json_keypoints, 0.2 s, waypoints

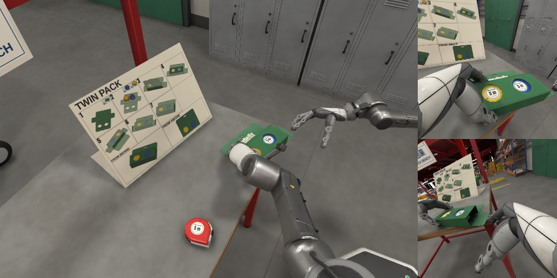R 529 -278 852, 29 76 -58, 93 -36 1, 104, tips 9 -10 133, 24 107 136, 7 112 136, -12 113 131. L 684 -88 869, -20 -54 -82, -93 36 0, 72, tips 12 -7 134, 25 -95 136, 7 -95 135, -11 -95 131. Base. Camera 583 493 1618, 26 -60 -75, -92 -40 0
{"right": {"points": [494.3, -368.5, 922.4, 471.5, -255.6, 852.0, 587.1, -299.5, 852.6], "thumb": [8.7, -10.3, 132.9], "index": [24.1, 107.4, 136.3], "middle": [7.0, 112.5, 135.6], "ring": [-11.7, 113.5, 131.4]}, "left": {"points": [708.5, -23.9, 967.1, 641.5, -71.9, 868.6, 727.1, -104.7, 868.9], "thumb": [11.5, -7.3, 133.8], "index": [25.2, -95.2, 135.7], "middle": [6.9, -95.1, 135.4], "ring": [-10.6, -95.1, 131.0]}, "base": [0.0, 0.0, 0.000]}

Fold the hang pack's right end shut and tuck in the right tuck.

{"right": {"points": [502.0, -357.3, 917.5, 478.9, -243.8, 848.2, 594.5, -287.5, 848.3], "thumb": [8.2, -10.4, 133.2], "index": [24.4, 112.0, 134.7], "middle": [6.9, 112.6, 135.6], "ring": [-11.8, 113.6, 131.4]}, "left": {"points": [708.8, -23.7, 965.9, 648.6, -74.3, 867.5, 720.2, -101.7, 867.7], "thumb": [13.5, -42.3, 128.8], "index": [23.8, -75.0, 134.5], "middle": [5.9, -84.1, 134.4], "ring": [-10.9, -90.9, 131.1]}, "base": [-0.2, -0.2, 0.000]}
